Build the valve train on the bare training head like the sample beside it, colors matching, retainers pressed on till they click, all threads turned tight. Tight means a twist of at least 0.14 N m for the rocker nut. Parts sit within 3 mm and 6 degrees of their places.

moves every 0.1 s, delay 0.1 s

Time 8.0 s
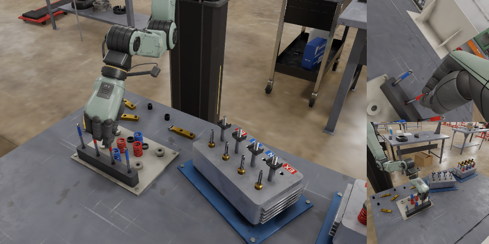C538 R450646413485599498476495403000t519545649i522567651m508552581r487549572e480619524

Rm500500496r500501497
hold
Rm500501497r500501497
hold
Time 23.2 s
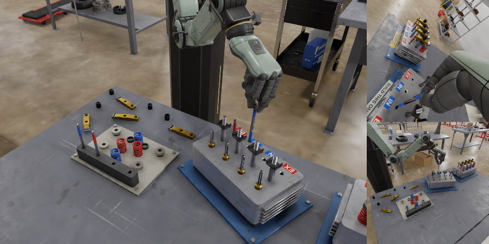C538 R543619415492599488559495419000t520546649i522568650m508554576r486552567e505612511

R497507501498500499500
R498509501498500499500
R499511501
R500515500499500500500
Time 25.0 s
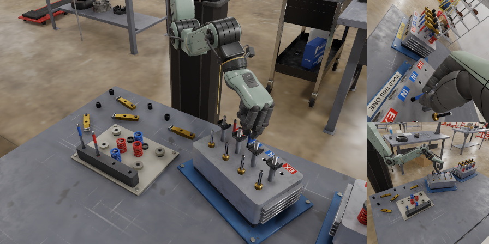C538 R543641415493599485559492419000t520546649i522569650m508554576r486552567e501618522

Rt500499500
Rt501499500i500501500
Rt501497500i500503500
Rt500492500i499507500m500499503r500499503
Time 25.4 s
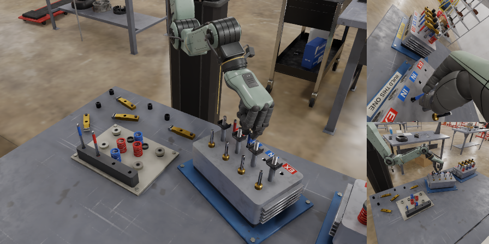C538 R543641415493599485558492419000t520544649i522570650m508554576r486552567e501618522

Rt499492500i498507500m500499505r501497507
Ri498504500m500499510r501497508
Ri499501500r500498508
Rm500500504r500499505
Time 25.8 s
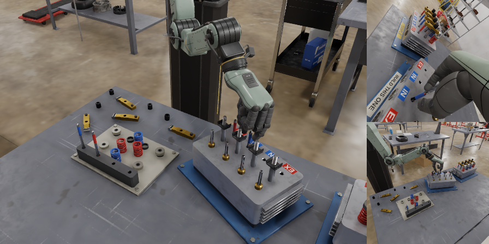C538 R543641415493599485558492419010t519536649i520577650m508552583r487549575e501618522

R499499500m500500503r500500504
R499491500
R497482500m499500503
R491472501m499500503
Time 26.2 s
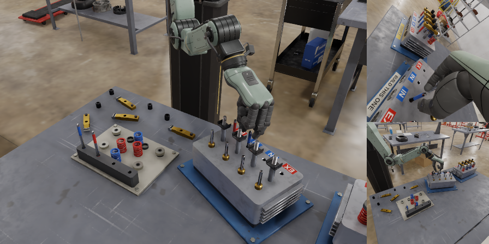C538 R542638415493599485559492419010t519536649i521577650m508552587r487548579e501618521

R483465502
R470468504
R459475505501500500500
R452486505
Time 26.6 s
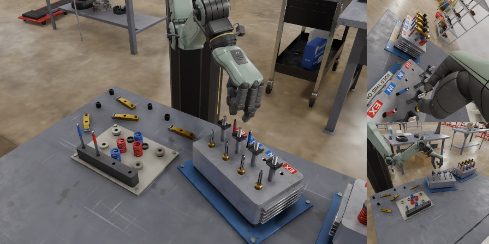C538 R532625417493599485558492419010t519536649i521577650m508552589r487549580e499617518

R449494505
R449501506
R449505506501500501500
R449508506
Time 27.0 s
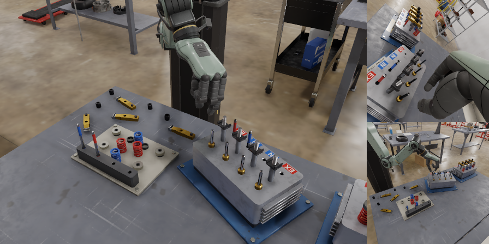C538 R510623419493599485559492419010t519536649i521577650m508552589r487549580e491618519

R449508506
R450508506
R450509506501500501500
R450509506
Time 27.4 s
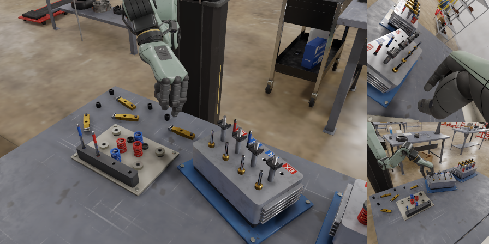C538 R488626422493599486559492419010t519536649i521577650m508552589r487549580e483619522

R450508505
R450508505
R450509506501501501500
R450509506
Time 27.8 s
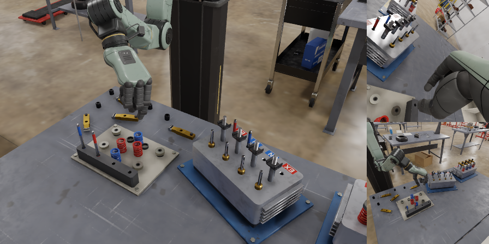C538 R465630425492599486559493419010t519536649i521577650m508552589r487549580e475619523

R450509506
R450508506
R451509506
R453510505501500501500
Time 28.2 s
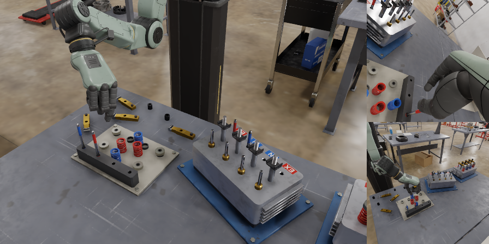C538 R443634428492599487558494419010t519536649i521577650m508552589r487549580e466617523

R457509505
R467508504
R479506502
R490503501
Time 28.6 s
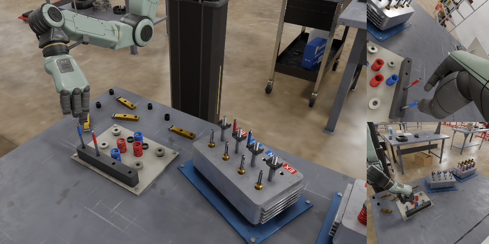C538 R426638430492599487559495419010t519536649i521577650m508552589r487549580e458614522

hold
hold
hold
R501505500
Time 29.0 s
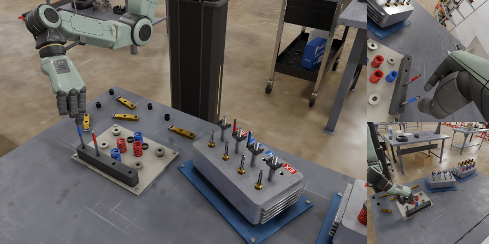C538 R424639430491599487558495419010t519536649i521577650m508552589r487549580e457614522

R502509500
R502512500
R501514500
R500513500
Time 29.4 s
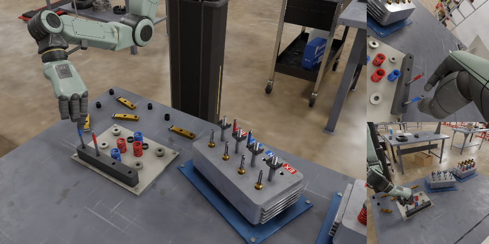C538 R425643430491599488558495419010t519536649i521577650m508552589r487549580e458614523

R500509500
R500504500
R500501500
hold
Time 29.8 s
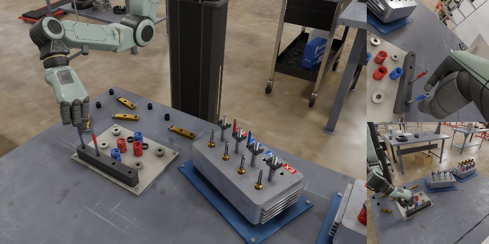C538 R425646430491599488558495419010t519536649i521577650m508552589r487549580e459615524

hold
R499500500t500503500i500497500
Rt500506500i501494500
R499499500i501494500
Rt500506500i501494500
Rt500505500i501494500
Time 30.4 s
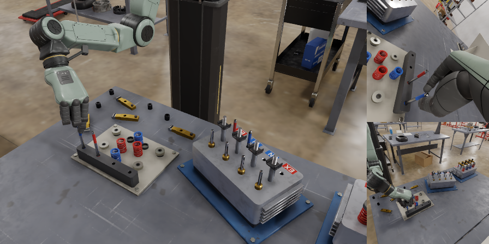C538 R425646430491599488558495419003t519540649i521572651m508552590r487549580e459615524

Rt500505500i501494500
Rt500505500i501494500
Rt500504498i500496498
R500501500501500500500t501507497i501492497m501500497r500500497
